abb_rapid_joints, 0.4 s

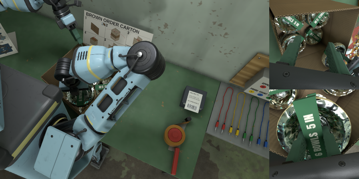R joints 128 25 -109 144 -80 67 83, 219 -92 255, 0 0 -100, 50 -87 0, 31. L joints 109 27 -88 93 -59 77 36, 427 20 342, -23 -44 -87, -41 -76 50, 48. Torso joints 503. Base. Camera 13 -460 1054, 37 17 -91, 41 -91 0
T_ROB_R: MoveAbsJ [128.2,24.9,-108.9,143.5,-79.8,66.5,82.5], vmax, fine, tool0;
T_ROB_R: g_MoveTo 31.0;
T_ROB_L: MoveAbsJ [109.2,27.3,-88.1,92.8,-58.7,77.0,35.8], vmax, fine, tool0;
T_ROB_L: g_MoveTo 48.0;
Set_torso [503.1];
Set_base [0.0,0.0,0.0];

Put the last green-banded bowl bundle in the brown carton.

T_ROB_R: MoveAbsJ [114.0,18.4,-123.7,140.5,-105.7,61.5,92.4], vmax, fine, tool0;
T_ROB_R: g_MoveTo 26.4;
T_ROB_L: MoveAbsJ [108.9,27.2,-88.2,92.5,-58.7,76.9,35.6], vmax, fine, tool0;
Set_torso [504.2];
Set_base [0.2,-0.1,0.0];
